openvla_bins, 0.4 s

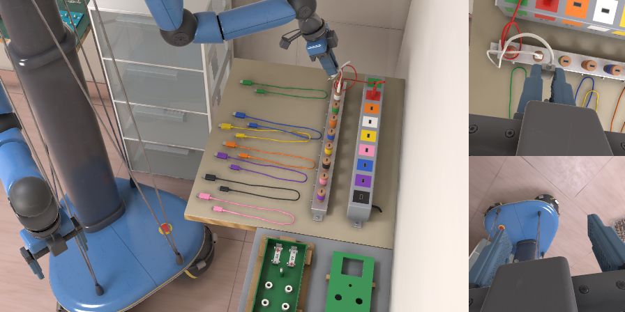R -367 215 1340, 3 63 78, -79 49 -37, 94. L 271 -245 1763, 44 63 64, -21 76 -61, 15. Base. Camera 1387, -3 -63 -78

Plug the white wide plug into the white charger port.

128 128 128 128 128 128 255 176 177 102 116 171 93 1 128 128 128
